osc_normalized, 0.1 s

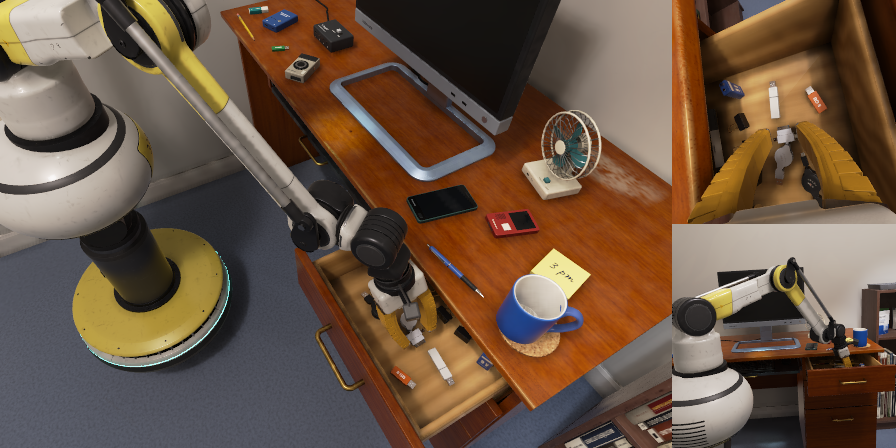R 481 -639 655, 20 -33 -92, -98 0 -21, 38. Camera 181 -854 1424, 30 53 -79, 88 -48 1

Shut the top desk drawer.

[-0.066, 0.033, 0.123, 0.043, -0.014, 0.014, 0.32]
